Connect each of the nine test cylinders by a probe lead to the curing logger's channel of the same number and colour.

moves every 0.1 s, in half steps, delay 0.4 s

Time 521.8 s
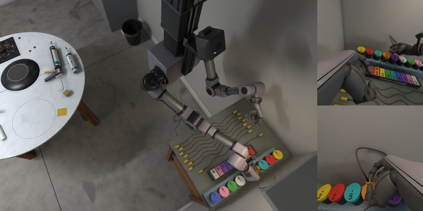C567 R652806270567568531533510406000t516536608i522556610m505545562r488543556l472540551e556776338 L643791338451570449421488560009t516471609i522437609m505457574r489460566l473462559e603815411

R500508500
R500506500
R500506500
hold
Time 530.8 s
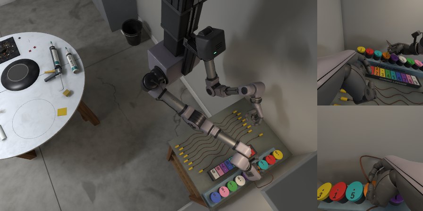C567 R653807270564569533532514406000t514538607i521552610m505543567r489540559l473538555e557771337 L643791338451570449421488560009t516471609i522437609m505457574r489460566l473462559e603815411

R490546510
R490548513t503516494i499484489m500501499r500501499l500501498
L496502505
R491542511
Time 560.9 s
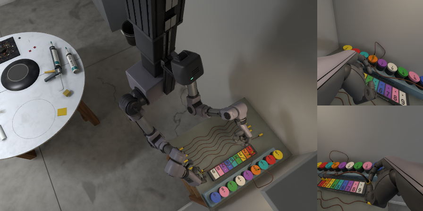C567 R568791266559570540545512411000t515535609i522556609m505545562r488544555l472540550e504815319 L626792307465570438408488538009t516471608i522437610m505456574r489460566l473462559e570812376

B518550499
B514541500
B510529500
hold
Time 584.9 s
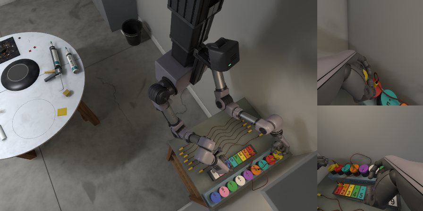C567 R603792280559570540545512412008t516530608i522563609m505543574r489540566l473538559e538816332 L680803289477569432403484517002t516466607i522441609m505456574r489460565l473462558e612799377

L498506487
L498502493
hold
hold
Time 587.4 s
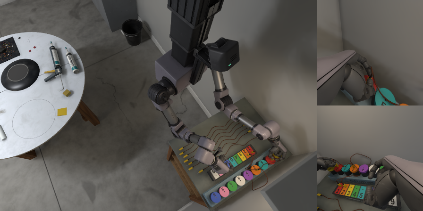C567 R603792280559570540545512412008t516530608i522563609m505543574r489540566l473538559e538816332 L678807284477570432403484517000t515464609i522445610m505456565r488459557l473462553e611798376

L496528505t502489495i499509495l500499499
L493534505t502487494i499511494
L492540506t502485492i499512493l500499499
L491544508t503483491i499513493
L491538508t504482490i499514492
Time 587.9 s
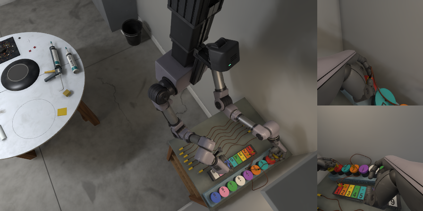C567 R603791280559570540545512412008t516530608i522563609m505543574r489540566l473538559e538815332 L679808284478569431403485517000t515464609i522446608m505455563r488458556l472461552e610799376

L491538508
L492538506
L493532505
L495526503
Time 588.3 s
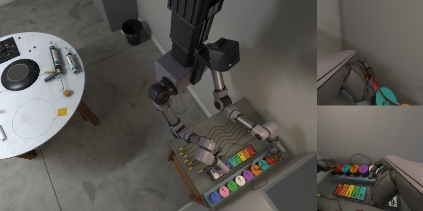C567 R603791279559570540545512412008t516530608i522563609m505543574r489540566l473538559e538815332 L678809284478569431402486517000t515465608i521447608m505455563r488457556l472460551e609800377

L496514502
L499504502
L500502500
hold
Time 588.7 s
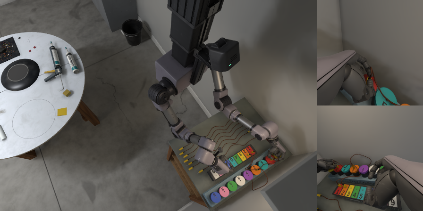C567 R603791280559570540545512412008t516530608i522563609m505543574r489540566l473538559e538816332 L678809284478569431402486517000t514465608i521447607m505455563r488457556l472460551e610799376

hold
L500502500t504482491
L500500500t504487494i500507495m500500503r500501502l500501502
Lt502498498i500497499m500501506r500502506l501502505
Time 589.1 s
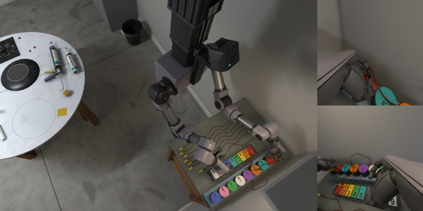C567 R603792280559570540545512412008t516530608i522563609m505543574r489540566l473538559e538816332 L678809284477570432403484517000t514464608i521448608m505455563r488457556l472460551e610798376

L500498503t502506500i501490501m500501510r500501507l500501506
L504490514t502507500i501489502m500501509r500500507l500500506
L509478529t501508501i501490502r500501505l500501504
L513458540t500503501i500496501l500501503
L512440545t500501500r500501502
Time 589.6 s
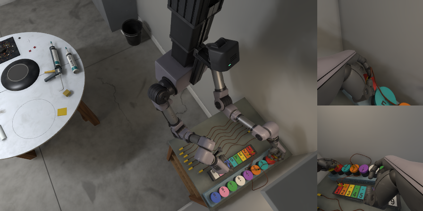C567 R603791280559570540545512412008t516530608i522563609m505543574r489540566l473538559e538816332 L678809284477570432403484517000t515464608i522444608m505456568r489459561l473462555e610798376

L510430538i500501500
L509436529
L505460515
hold
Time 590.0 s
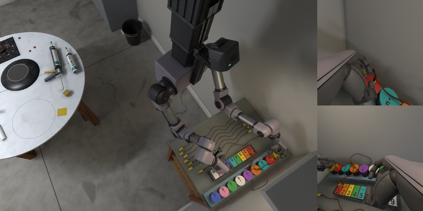C567 R603791280559570540545512412008t516530608i522563609m505543574r489540566l473538559e538815332 L680802290477570432403484517010t516471609i522436610m505457574r489460565l473462559e612800378

hold
hold
hold
B494500499
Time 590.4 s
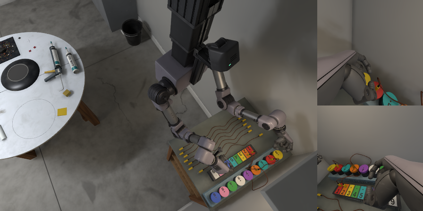C567 R603791280559570540545512412008t516530608i522563609m505543574r489540566l473538559e538816332 L681791295477570432403485517009t516471608i522436610m505457574r489460566l473462559e615798377

B485501497
B474503495
B464505493
B454506491
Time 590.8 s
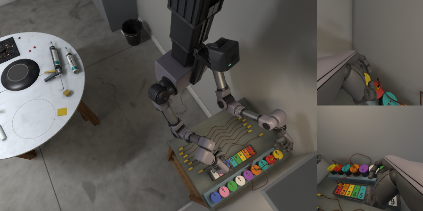C567 R602791281559570540545512412008t516530608i522563609m505543574r489540566l473538559e537816333 L680791296477570432403485517009t516471608i522436610m505457574r489460566l473462559e614798378

B446507490
B440508488
B435509487
B433509487
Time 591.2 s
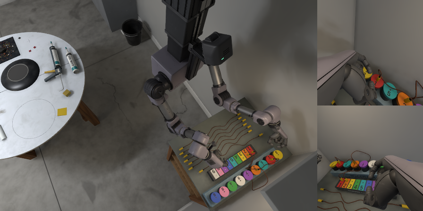C567 R590791293560570538543512411008t516530608i522563609m505543574r489540566l473538559e528815344 L669791306475570433403484519009t516471608i522436610m505457574r489460566l473462559e606798388

B432509487
B432509487
B435509488
B439508488
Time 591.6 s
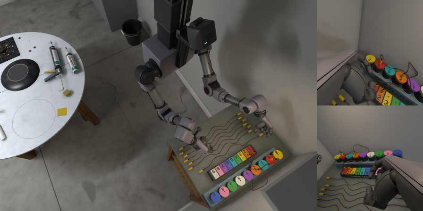C567 R573792312561570537540512409008t516530608i522563609m505543574r489540566l473538559e511816367 L652792322473570434404484522009t516471608i522436610m505457574r489460566l473462559e590798408

B446507489
B453506491
B463505493
B472504494
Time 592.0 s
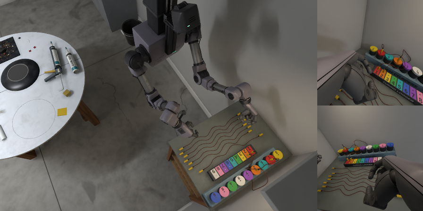C567 R552792337563570534536512408008t516530608i522563609m505543574r489540566l473538559e494816392 L631792344471570435405484526009t516471608i522436610m505457574r489460566l473462559e575798430

B482502496
B492500499
hold
hold
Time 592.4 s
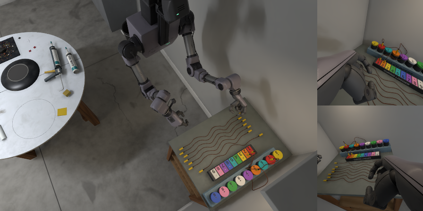C567 R542792348563570533535512407008t516530608i522563609m505543574r489540566l473538559e484816408 L622792354469570435405484528009t516471608i522436610m505457574r489460566l473462559e566798443

hold
hold
hold
hold
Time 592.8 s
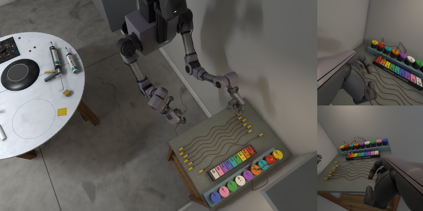C567 R541791350564570532534512407008t516530608i522563609m505543574r489540566l473538559e483816409 L621791355469570435405484528009t516471608i522436610m505457574r489460566l473462559e565798445

R501512488495500511500t500496500i501504500 L507510504508506491500t500504500i500496500
R503524478488498521500t500492500i501507500 L515522510518510484500t500507500i501493500
R506528470484498528500t500489500i501510500 L521528512525514478500t500510501i501490500
R505530467483498532500t500488501i501511500 L521532512527514475500t500511500i501489500
R504532466483498532500t500489505i501511505 L521532512527516475500t500511505i501489505
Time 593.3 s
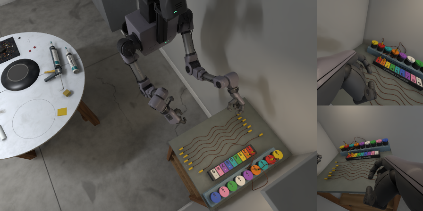C567 R541792349563571532534512407008t516530608i522563609m505543574r489540566l473538559e484815409 L621792356469570436405485529009t516471608i522436610m505457574r489460566l473462559e565798445

R504534466483498532500t500489509i501509508 L520532513527516475500t500511509i501491508
R504532469483498532500t499489512i500508512 L520530513526514476500t499511512i500492511
R503530471483498532500 L520532513527514477500i500495508
R502532468483498532500i500505505 L520532513528516476500t500504504i500496505
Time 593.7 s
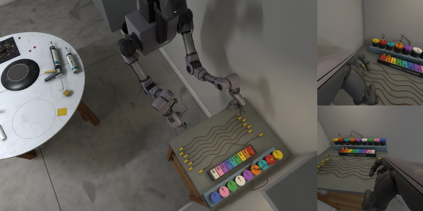C567 R541800342544587523534508406029t516516610i524577611m505543574r489540566l473538559e492811409 L626800359478587455407496538029t516484609i524423611m505457574r489460566l473462559e567796444

R504532469483498532500 L520532513527516475500
R504532469481498531500 L518532512526514476500
R506532470481498531500 L520532513526514476500
R504532469483498532500 L521532512526516476500
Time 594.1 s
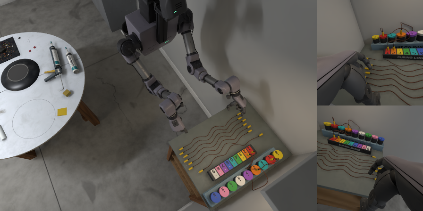C567 R541807334522597513534505406044t515505621i524585622m505543574r489540566l473538559e498808411 L631807363490597476412503548044t515494621i524414622m505457574r489460566l473462559e567795444

R504530469484498530500 L520532513526516476500
R504532469483498529500 L520532513526516476500
R503532471481498531500 L518532512526514476500
R503534471483498532500 L520534513526514476500
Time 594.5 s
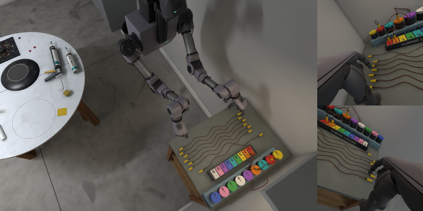C567 R541813328502600502535502406045t515505622i524587623m505543574r489540566l473538559e502805412 L635813366504600492418507557045t515494621i524413623m505457574r489460566l473462559e567795444

R503532471484498530500 L518532512526516476500
R503532471483498529500 L520532513527516475500
R504532473483498529500 L518532512526514476500
R504528476485496526500 L515530513523514480500
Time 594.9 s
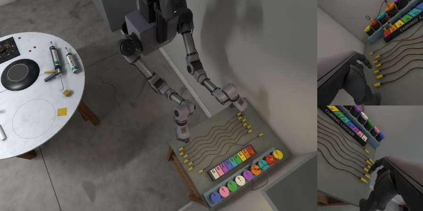C567 R541820320476596489536498407045t515505622i524587623m505543574r489540566l473538559e505803412 L641820370524596512428509569045t515495621i524413623m505457574r489460566l473462559e567796444

R502520482488496521500 L512522511518512484500
R500512490 L508512506511506491500
R499506497498500503500 L503504502
hold
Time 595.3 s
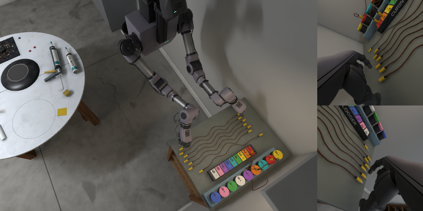C567 R541827314456587478539496408045t515505622i524587623m505543574r489540566l473538559e506801410 L645826373541587526437506578045t515495621i524413623m505457574r489460566l473462559e566798445

hold
R495522504 L500524507
R489544505 L499546512
R491548506 L499550512
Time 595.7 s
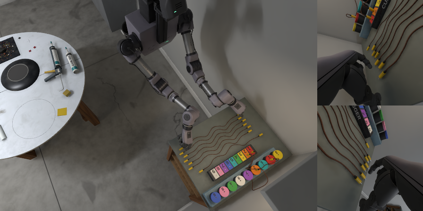C567 R541828313452584475540495408045t515505622i524587623m505543574r489540566l473538559e506801410 L646828374546584529440505580045t515495621i524413623m505457574r489460566l473462559e566798446

R496538502 L499538504
R501526498 L501524498
R500518500 L501516498
R500512500 L500512500
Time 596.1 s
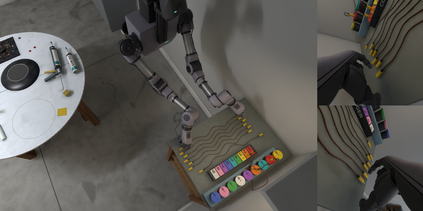C567 R539834313452584475540495408045t515505622i524587623m505543574r489540566l473538559e504803411 L646834376545584529440505580045t515495621i524413623m505457574r489460566l473462559e566800448

R500508500 L500508500
hold
Li500499500
Li500498500
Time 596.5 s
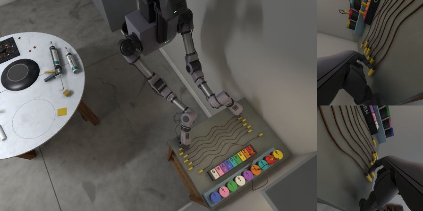C567 R539839314452584475540495408045t515505622i524587623m505543574r489540566l473538559e503804411 L647839376545584529440505580045t515495621i524413623m505457574r489460566l473462559e566801448

hold
R499504502500500500500t501502498i500499498 L499506502500500500500t500498498i500500498
R494506501498500503500t501505493i500496493 L499508504502500497500t500494493i500504493
R492508502496500507500t501509489i500492489 L500508507504500493500t501491489i500507489
R492508502494500508500t500511489i499490489 L502508508506500492500t500490489i499510489
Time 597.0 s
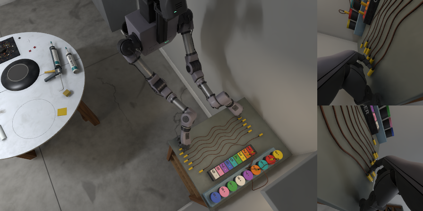C567 R539839313452584474540494408044t515505622i524586623m505543574r489540566l473538559e503804411 L647839376546584529440506580044t515494621i524414623m505457574r489460566l473462559e566801448

R493506500496500507500t500511493i499490493 L503506507503500492500t500490493i499510493
R494506501497500505500t500511497i499490497 L503506507502500494500t500489497i499510497
R494506501497502505500t500510499i499490499 L501506506503498495500t500490499i499510499
R496504502496502507500t500510500i499490500 L501504503504498493500t500489500i499511500
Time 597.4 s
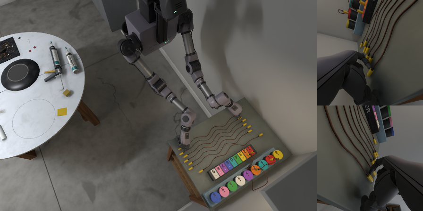C567 R538840313449581472540493409032t516514612i524578612m505543574r489540566l473538559e503805412 L647840377549581531440506580032t516486611i524421612m505457574r489460566l473462559e566802449

R500500500496500507500t500501499i500498499m500500499r500500499 L500500500503500492500t501497499i500504498m500500499r500500499l500500499
R501500498497500505500t501506497i500494496m500500497r500500497l500500498 L501500498502500494500t501492497i499508496m500500497r500500497l500500497
R501500498497500505500t501512494i499488493 L501500498502500494500t502487494i499512493
R502500497497500505500t500496501i500500502m500500501r500500501l500500501 L502500497502500494500m500500497r500500497
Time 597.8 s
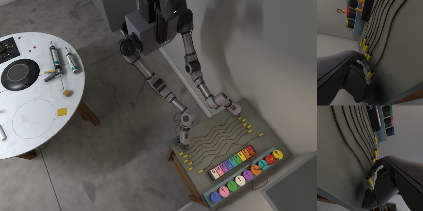C567 R537841314445578470539492408011t515528609i522565610m505543574r489540566l473538559e503805413 L648841378553578533440508579011t515472608i522435610m505457574r489460566l473462559e565803450

R502500497496500507500t499495502i500502504 L501500496503500495500t499507503i500497504m500500503r500500502l500500502
R502500497496502507500t500496502i500503503 L502502497504500493500t500504502i500499503m500500502
R502502497497502505500t501507498i500493497m500500498r500501498l500500498 L502502497503498492500t501498499i500503500m500500499r500499500l500499500
R502502497498500503500t500500501i500500501m500500501r500501500l500499500 L502502497t499500501i500497501m500500501r500500501l500500501
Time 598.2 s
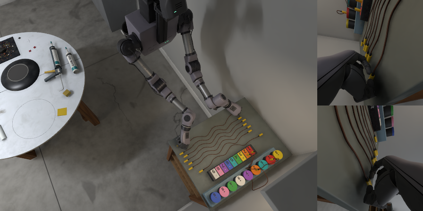C567 R537841313442575468540491409005t516531606i522559607m505543573r489540565l473538558e503805412 L648841378557575534440509580000t516465606i522443605m505457571r489460563l473462557e565803449

R502504497496500502500t500501501i500502501m500500501r500500501l500500501 L501504496501500496500t499501501r500500501
R502504497m500500501l500500501 L501504496t499503502
R502504497 L502504497i500498501
hold
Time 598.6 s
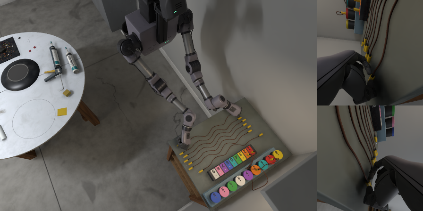C567 R537841312439572467539491409003t516532607i522558607m505543573r489541565l473537558e504803411 L648841377559572536440510579001t516466606i522443607m505457572r489459564l473462558e566801448

Ri500501501 Li500499501
Ri500501501
Li500499502
Rt500503500i500499501 Lt500498500i500500501
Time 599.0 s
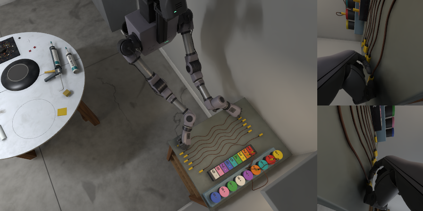C567 R538842312439572466539489409006t516531608i522561609m505543574r489540567l473537559e504803410 L649842376560571536440511579006t515469608i522439609m505457574r489460566l473462559e566801448

Rt500505500i500496500 Lt500495500i499504501
Ri500495500
Rt500504500i500495500 Lt500496500i499505500
Rt500498500i500499500 Lt500497500i499505500
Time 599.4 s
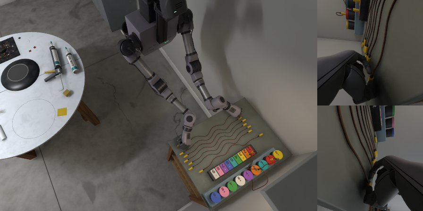C567 R538842312439572466539489409006t516531608i522561609m505543574r489540567l473537559e504803410 L649842376560571536440511579006t515469608i522439609m505457574r489460566l473462559e566801448

Rt501504497i500495497m500500499r500500498l500500499 Lt501499498i500503498
Rt501511494i499490494m500500497r500500497l500500498 Lt502492495i500508495m500500497r500500497l500500498
Rt502516491i499486491l500500497 Lt503486492i499513491
Rt502510495i500491495m500500497r500500497 L499500502t503485492m500500497r500500497l500500497
